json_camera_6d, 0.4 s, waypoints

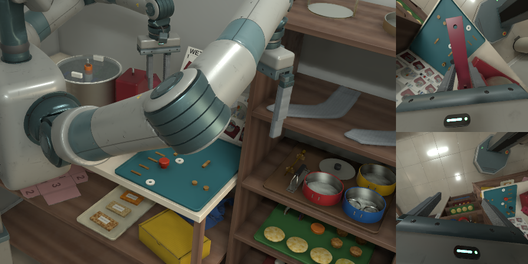R 118 -34 1041, -7 84 53, -60 -47 65, 128. L -131 -155 1586, -6 84 53, -93 14 -33, 39. Base. Camera 1012, 7 -84 -53
{"right": {"position": [0.118, -0.034, 1.041], "rotation": [-0.800, 0.270, -0.536, -0.595, -0.465, 0.655], "gripper": 0.128}, "left": {"position": [-0.131, -0.155, 1.586], "rotation": [0.349, 0.519, -0.780, -0.935, 0.136, -0.328], "gripper": 0.039}, "base": [0.000, 0.000, 0.000]}

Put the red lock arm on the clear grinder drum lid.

{"right": {"position": [0.118, -0.035, 1.041], "rotation": [-0.800, 0.270, -0.536, -0.596, -0.464, 0.656], "gripper": 0.128}, "left": {"position": [-0.250, -0.241, 1.655], "rotation": [0.782, 0.377, -0.496, -0.620, 0.385, -0.684], "gripper": 0.024}, "base": [0.000, 0.000, 0.000]}
